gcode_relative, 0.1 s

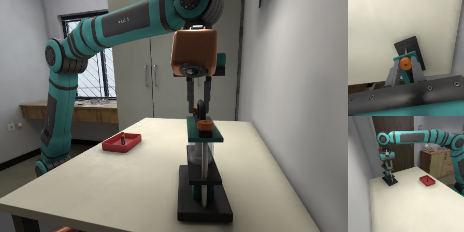R 861 -153 1016, 0 0 -100, 98 19 0, 23. Camera 961 -565 1090, -36 91 -22, 93 36 -2

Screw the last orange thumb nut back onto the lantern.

G91 G1 X0.0 Y0.0 Z0.0 A0.0 B0.0 C0.0 S38.4
